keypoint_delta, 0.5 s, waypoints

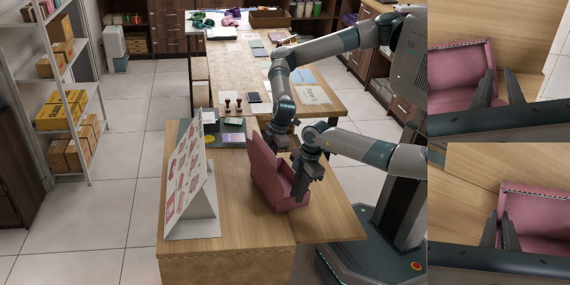R 202 898 1083, -17 98 -5, 33 1 -94, 9. L 275 860 871, -11 99 -3, 34 1 -94, 24. Base. Camera 938, -1 58 81, 100 1 0

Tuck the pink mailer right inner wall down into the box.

R498527499505500494502500503 L500514501505500493502501501 B500500500
